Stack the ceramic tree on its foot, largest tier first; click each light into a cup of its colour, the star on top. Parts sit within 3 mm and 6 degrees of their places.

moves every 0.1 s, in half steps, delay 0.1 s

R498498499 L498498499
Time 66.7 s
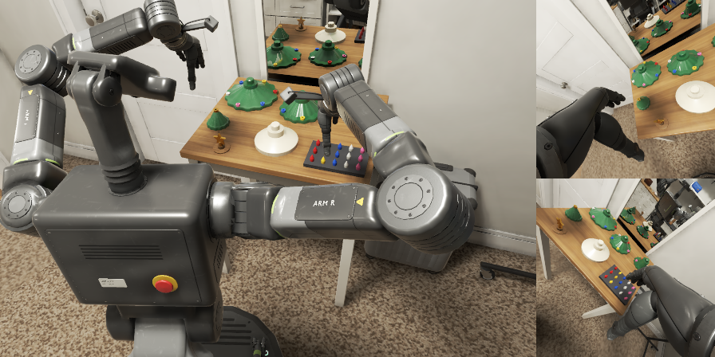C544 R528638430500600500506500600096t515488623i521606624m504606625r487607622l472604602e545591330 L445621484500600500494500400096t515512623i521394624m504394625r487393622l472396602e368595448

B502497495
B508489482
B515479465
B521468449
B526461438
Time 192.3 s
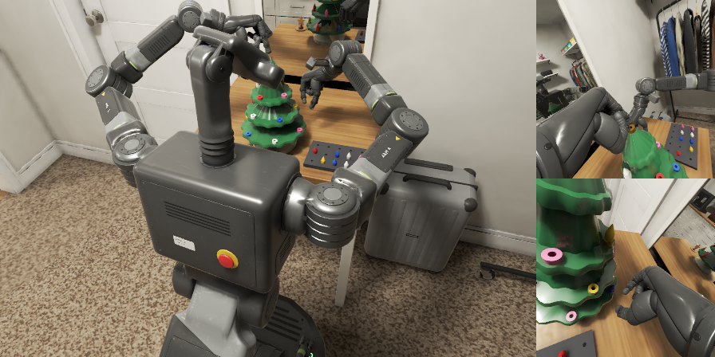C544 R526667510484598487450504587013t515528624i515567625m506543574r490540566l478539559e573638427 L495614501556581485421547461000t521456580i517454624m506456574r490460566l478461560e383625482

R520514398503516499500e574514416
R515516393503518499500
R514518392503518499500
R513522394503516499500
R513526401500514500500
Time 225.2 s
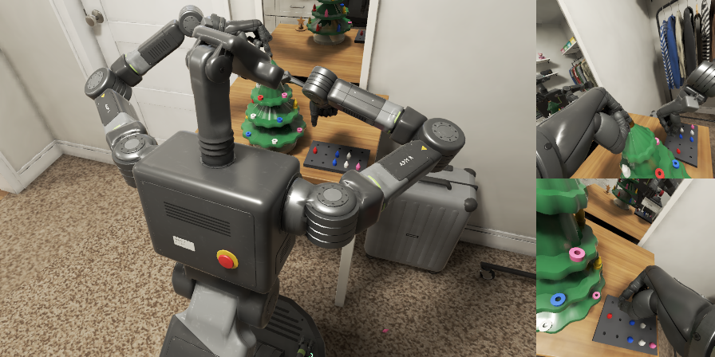C544 R528665483485599508547500588000t514538624i518549625m506543572r490540564l479539557e587636412 L495618501556581485421547461000t521456580i517450625m506456574r490460566l478461560e382627482

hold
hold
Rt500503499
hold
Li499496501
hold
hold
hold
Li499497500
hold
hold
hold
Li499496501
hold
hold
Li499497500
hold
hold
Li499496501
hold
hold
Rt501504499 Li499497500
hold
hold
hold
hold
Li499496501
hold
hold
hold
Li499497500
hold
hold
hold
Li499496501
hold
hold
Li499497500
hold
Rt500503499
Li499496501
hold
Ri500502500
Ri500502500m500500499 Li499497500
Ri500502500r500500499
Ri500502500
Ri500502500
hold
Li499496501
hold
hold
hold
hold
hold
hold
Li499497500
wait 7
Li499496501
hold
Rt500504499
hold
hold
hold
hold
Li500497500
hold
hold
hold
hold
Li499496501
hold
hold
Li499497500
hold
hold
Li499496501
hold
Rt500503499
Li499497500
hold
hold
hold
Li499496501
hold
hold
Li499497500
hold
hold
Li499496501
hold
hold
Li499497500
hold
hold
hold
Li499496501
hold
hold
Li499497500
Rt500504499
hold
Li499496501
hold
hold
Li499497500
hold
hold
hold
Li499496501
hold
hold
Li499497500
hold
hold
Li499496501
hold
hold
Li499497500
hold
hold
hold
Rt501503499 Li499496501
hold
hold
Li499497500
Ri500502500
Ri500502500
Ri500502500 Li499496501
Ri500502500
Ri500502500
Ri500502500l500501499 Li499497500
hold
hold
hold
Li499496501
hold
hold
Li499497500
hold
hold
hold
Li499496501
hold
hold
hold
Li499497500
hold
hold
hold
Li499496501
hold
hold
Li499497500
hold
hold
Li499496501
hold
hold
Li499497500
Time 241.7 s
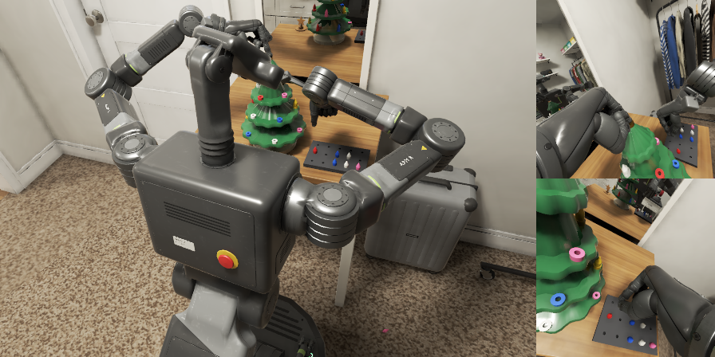C544 R528665483485599508547500588000t514538624i519549625m506543571r491540563l479540556e587636412 L495618501556581485421547461000t521456580i517450625m506456574r490460566l478461560e382627482

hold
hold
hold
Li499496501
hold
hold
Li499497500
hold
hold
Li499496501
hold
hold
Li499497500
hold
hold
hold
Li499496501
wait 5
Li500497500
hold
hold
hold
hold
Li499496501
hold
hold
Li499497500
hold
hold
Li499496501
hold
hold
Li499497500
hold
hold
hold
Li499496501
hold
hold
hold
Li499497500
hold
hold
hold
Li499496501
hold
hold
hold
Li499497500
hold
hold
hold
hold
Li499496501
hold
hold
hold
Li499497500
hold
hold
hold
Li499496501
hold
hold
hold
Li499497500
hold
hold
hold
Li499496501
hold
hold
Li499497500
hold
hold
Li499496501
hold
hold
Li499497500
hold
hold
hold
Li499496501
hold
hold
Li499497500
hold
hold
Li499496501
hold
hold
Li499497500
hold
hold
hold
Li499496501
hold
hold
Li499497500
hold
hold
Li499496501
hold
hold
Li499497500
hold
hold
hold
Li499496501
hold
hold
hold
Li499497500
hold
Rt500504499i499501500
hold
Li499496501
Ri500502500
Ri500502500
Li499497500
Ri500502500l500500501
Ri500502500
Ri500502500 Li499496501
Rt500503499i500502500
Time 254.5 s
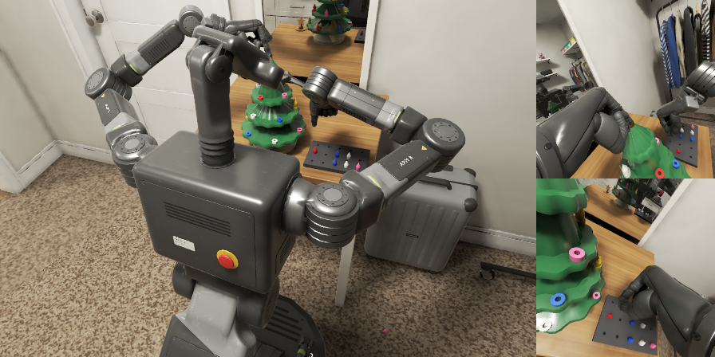C544 R528665483485599508547500588000t514538624i518549625m506543571r491540563l479540557e587636412 L495618501556581485421547461000t521456580i517450625m506456574r490460566l478461560e382627482

Ri500502500
Ri500502500 Li499497500
Ri500502500
Ri500502500
Ri500502500
Ri500502500l500500499 Li499496501
Ri500502500
Ri500502500
Ri500502500
Ri500502500
Ri500502500
Ri500502500 Li500497500
Ri500502500
Ri500502500
Ri500502500
Ri500502500
Ri500502500 Li499496501
Ri500502500
Rt501504499i500502500
R504498493t500503499i500503500 L499494497i499497500
R517498482t501497499i500509501m500500501r499500501l500500501 L499484497
R533496466498500499500t500488500i499518502m500500503r500500502l501499503 L502472497
R548496449t500485500i499520501r500500502 L503466495i499500500
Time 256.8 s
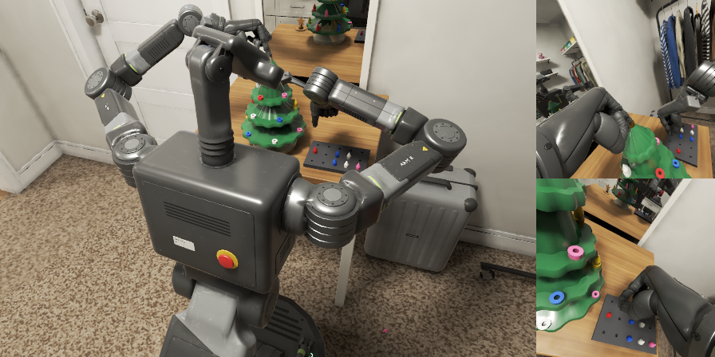C544 R529665482485599508547500588000t514538624i519550625m506543571r490540563l478540556e588636411 L494617501556581485421547461000t521456580i517451625m506456574r490460566l478461560e382627482

R560496436498500499500t500488500i497516499r500500502l500500502 L500462493i500501500
R571496425497500498500t500495500i497507499m500500501l500500501 L493456492
R578496420i498501499e546494393 L484454484
R580496417496498500500t500501500e542494379 L471462474
R579496419494498499500e531492379 L463472467
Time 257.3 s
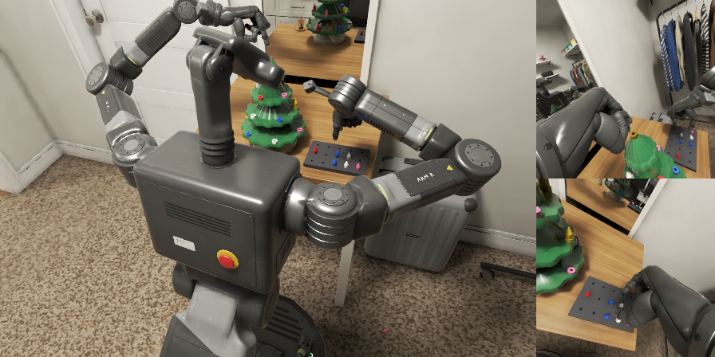C544 R545664466486599506547501588018t514524624i515570626m506543574r490540566l479539560e599636390 L493607500556581485421547461000t521456580i517452625m506456574r490460566l478461560e384623482

R577496419t501501500 L464482470
R576500421495500497500 L473490480
R572506424495500497500t501501500 L485498489
R567514428495500497500
R560522433497498498500
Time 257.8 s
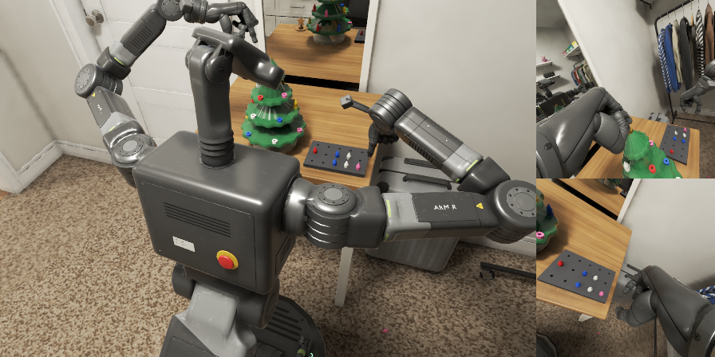C544 R565665445488599502547504588016t515525624i515569625m506543574r490540566l479539560e604634358 L486603494556581485421547461000t521456580i517452625m506456574r490460566l478461560e378622479

R552532438497498498500
R545540443497500498500
R537550448495500497500
R529560454
R522570462496500500500
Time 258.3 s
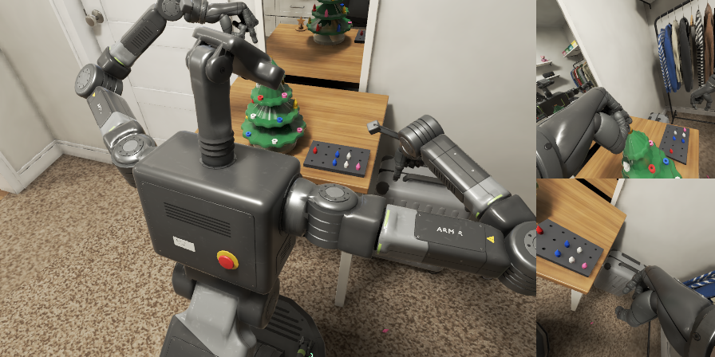C544 R580676428490599498546507589016t515526624i515569625m506543574r490540566l479539560e597631331 L486603494556581485421547461000t521456580i517452625m506456574r490460566l478461560e378622479

R516580465495500497500
R507588472495500497500
R500598477495498497500
R494604483495498497500
R487608486495500497500
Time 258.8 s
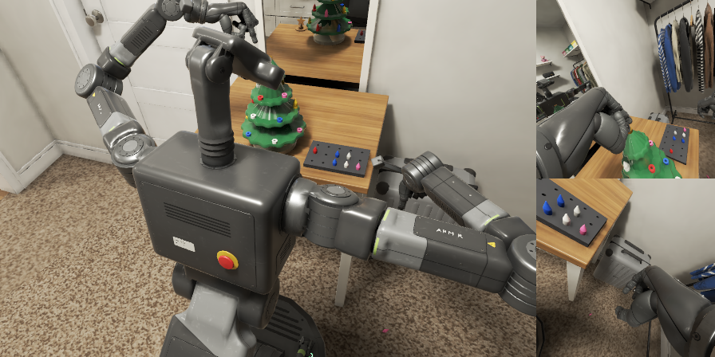C544 R582696421491599494545509589016t515526624i515569625m506543574r490540566l479539560e596630327 L486603494556581485421547461000t521456580i517452625m506456574r490460566l478461560e378622479

R486608488495500497500
R485608489495500497500
R484610488495500497500
R482610492495500497500
R483608493495498497500e510550550
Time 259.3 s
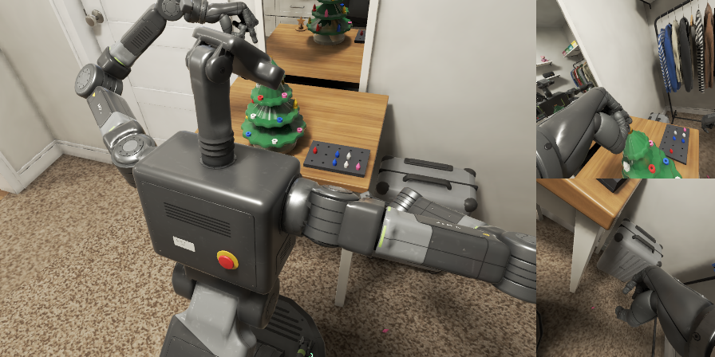C544 R579725418493599489545513588016t515526624i515569625m506543574r490540566l479539560e599638336 L486603494556581485421547461000t521456580i517452625m506456574r490460566l478461560e378622479

R481608493495498497500e506556554
R482606494496498495500e501560554
R478610494495500497500
R480608495495500497500
R477608496
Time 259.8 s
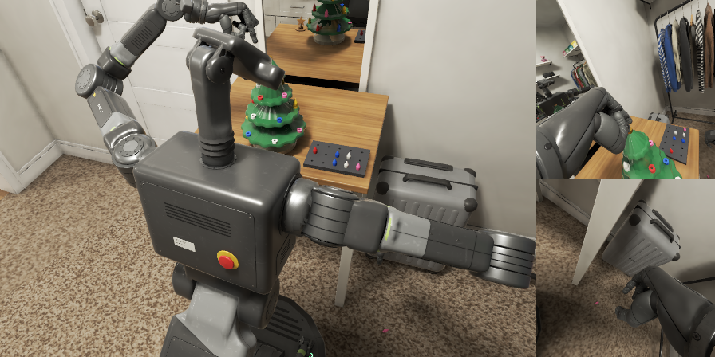C544 R575754416496599484544516588016t515526624i515569625m506543574r490540566l479539560e600653349 L486603494556582485421547461000t521456580i517452625m506456574r490460566l478461560e378622479

R476608498498500496500
R475608499495500497500e469576546
R477608500495498497500e464574546
R478608499495498497500e457574542
R476608498e448576537
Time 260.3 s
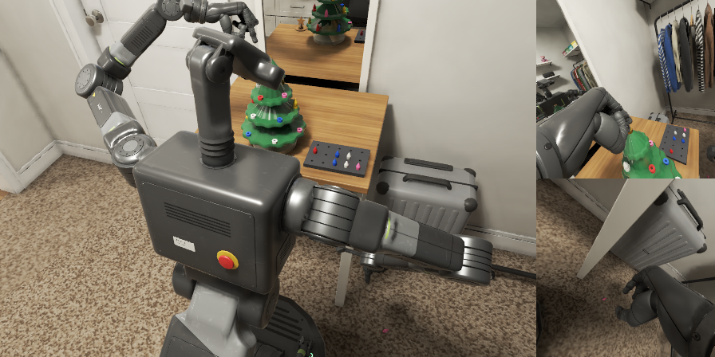C544 R569782416498598480544519588016t515526624i515569625m506543574r490540566l479539560e593673361 L486603494556581485421547461000t521456580i517452625m506456574r490460566l478461560e378622479

R477606500498500496500e442574536
R477606500498500496500e433576535
R475606499497500498500e424574535
R479602500497500498500e416570533
R482594499e410564531
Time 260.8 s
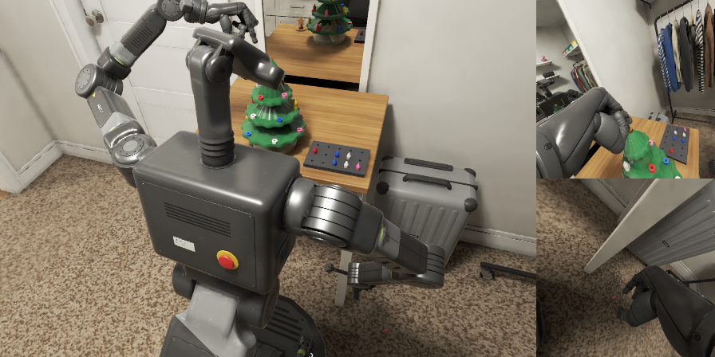C544 R563811415499597476544522587016t515526624i515569625m506543574r490540566l479539560e577692370 L486603494556581485421547461000t521456580i517452625m506456574r490460566l478461560e378622479

R485580498499500497500
R489558498499500497500
R494536499
R498516499
hold
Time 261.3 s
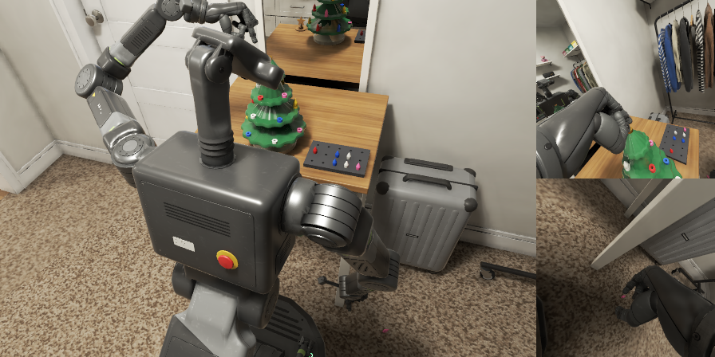C544 R559829415500597475544523587016t515526624i515569625m506543574r490540566l479539560e557705377 L486603494556581485421547461000t521456580i517452625m506456574r490460566l478461560e378622479

hold
hold
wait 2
R503498499
hold
hold
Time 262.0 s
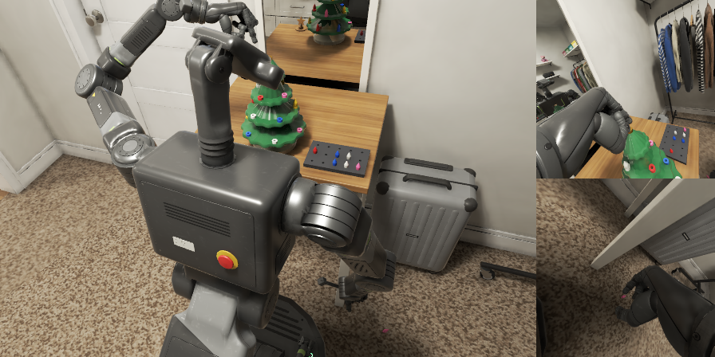C544 R559830415501597475544522587016t515526624i515569625m506543574r490540566l479539560e556705377 L486603494556581485421547461000t521456580i517452625m506456574r490460566l478461560e378622479

hold
B499499501
B497493507
L499496497 B494484515
B491474525
B488465534
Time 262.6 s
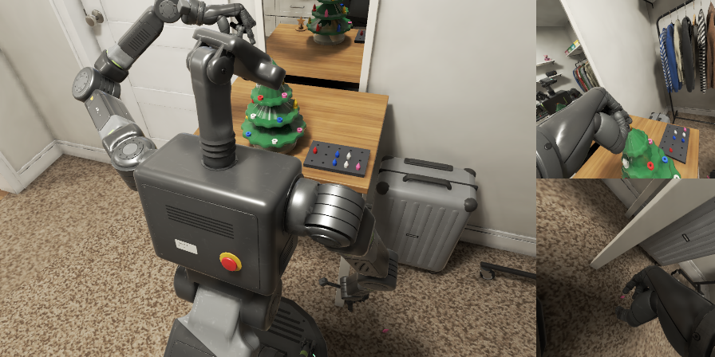C544 R561830415502597475542522588016t515526624i515569625m506543574r490540566l479539560e558705377 L485603492557581486422547458000t521456580i517452625m506456574r490460566l478461560e378622475

B485457543
B482449550
B481444555
B480439560
B479434564
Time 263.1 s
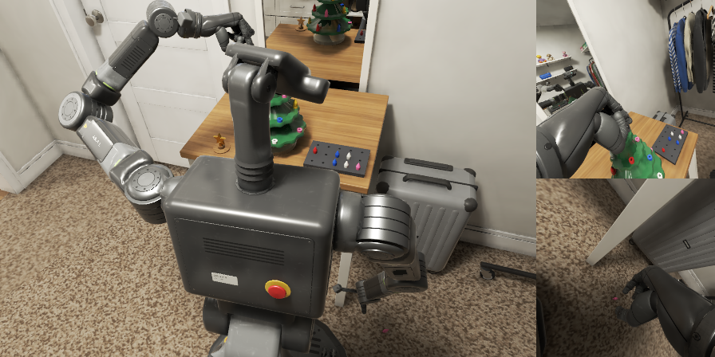C544 R572830413506597475526522594016t515526624i515569625m506543574r490540566l479539560e575705375 L485603475558581496430547446000t521456580i517452625m506456574r490460566l478461560e382622444

B478433566
B478432566
B478433566
B479435563
B479438561
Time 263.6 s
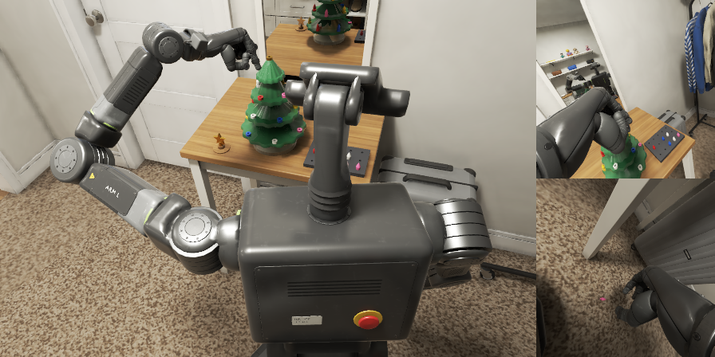C544 R589830414512597478503522597016t515526624i515569625m506543574r490540566l479539560e599705377 L489603454557581510445547431000t521456580i517452625m506456574r490460566l478461560e396622399

B481444555
B483450550
B485457543
B488465534
B491474525
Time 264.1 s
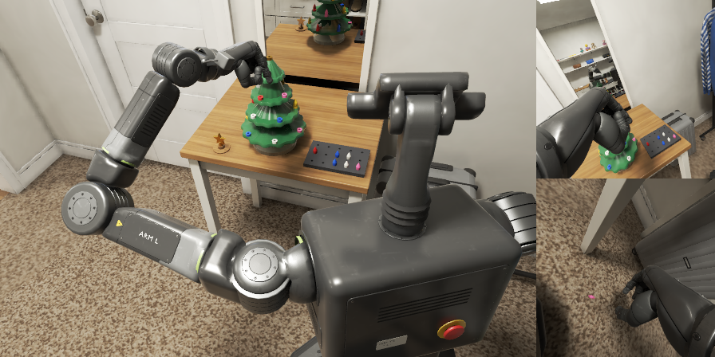C544 R601830417515597480486522596016t515526624i515569625m506543574r490540566l479539560e619705384 L496603438554582520458547422000t521456580i517452625m506456574r490460566l478461560e415622366

B494484516
hold
hold
hold
hold
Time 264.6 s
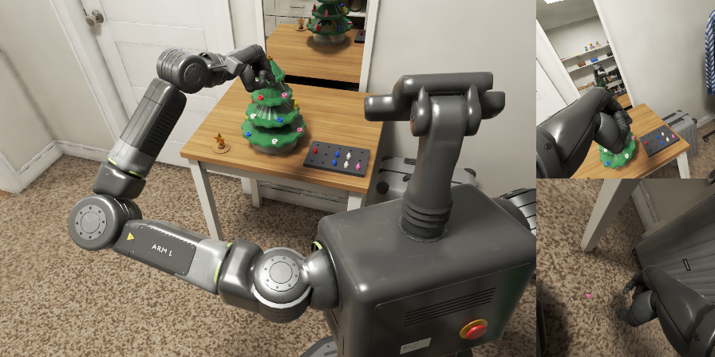C544 R603830418516597481482522596016t515526624i515569625m506543574r490540566l479539560e624705386 L497603435554581522462547421000t521456580i517452625m506456574r490460566l478461560e421622357

hold
hold
hold
hold
hold
R501502498e502504497 L501502498
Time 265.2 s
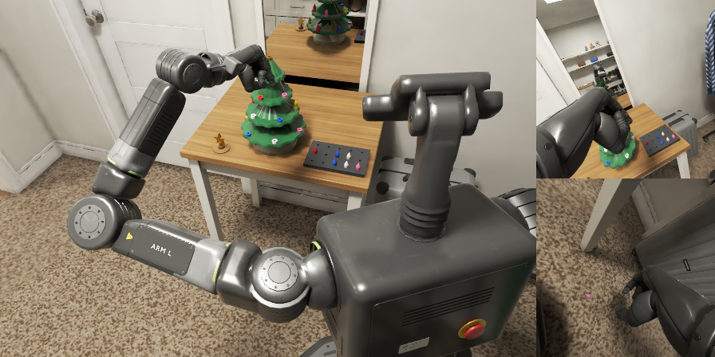C544 R603830418516597481482522596016t515526624i515569625m506543574r490540566l479539560e624705386 L497603435554581522461547421000t521456580i517452625m506456574r490460566l478461560e421622358

R500512496e508518486 L502512501e501528514
R501526494e515536478 L501526503e502552529
R501538494498500499500e519550479 L500540504498500499500e502570536
R502548497e514558480 L501550503e500574532
R502558497e500564479 L501560503e498580531
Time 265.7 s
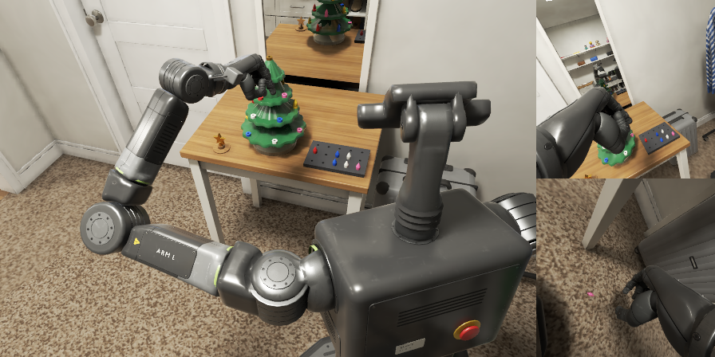C544 R603836417517596479482523596016t515526624i515569625m506543574r490540566l479539560e626712383 L496610436554581522462547420000t521456580i517452625m506456574r490460566l478461560e421631362

R502556497e501562482 L502554501e497574529
R499548497500500500500e511558488 L503548499e499568530
R501542498e519552490 L501540498497500501500e499560530
R500542500e518552489 L501542498e497560529
R501544498e516554488 L501542498e497560529
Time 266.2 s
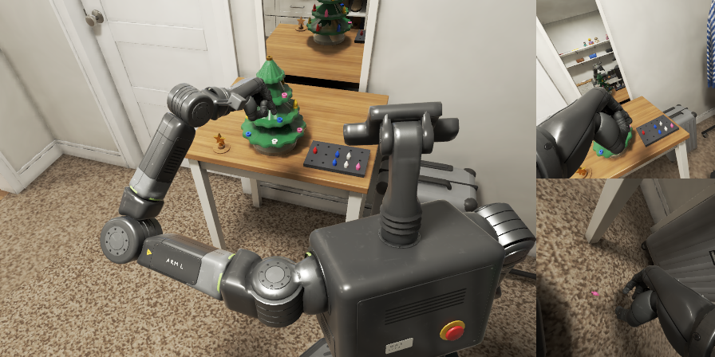C544 R603851416517596479482524595016t515526624i515569625m506543574r490540566l479539560e628730378 L496625437554582521462546420000t521456580i517452625m506456574r490460566l478461560e420653371

R501542498e516554488 L501542498e497562529
R500542500e516552488 L503540499e497560529
R500540500e516554488 L503540499e498560531
R500540500e517554487 L501538498e499558534
R501542503e512554486 L502540497e499560534
